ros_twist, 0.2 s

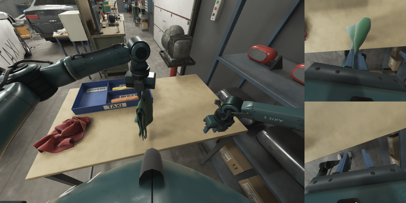R 413 -304 111, 9 0 -100, 9 -100 1, 40. L 467 44 292, 0 1 -100, -10 -100 -1, 8. Base. Head 0 45. Camera 111 0 628, 71 0 -71, 0 -100 0

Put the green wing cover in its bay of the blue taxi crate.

right_twist: {linear: {x: 0.000, y: 0.000, z: 0.000}, angular: {x: 0.00, y: 0.00, z: 0.00}}
right_gripper: {position: 0.040}
left_twist: {linear: {x: 0.000, y: 0.000, z: 0.000}, angular: {x: 0.00, y: 0.00, z: 0.00}}
left_gripper: {position: 0.004}
cmd_vel: {linear: {x: 0.026, y: 0.135}, angular: {z: -0.35}}
head: {pan: 0.00, tilt: 0.00}
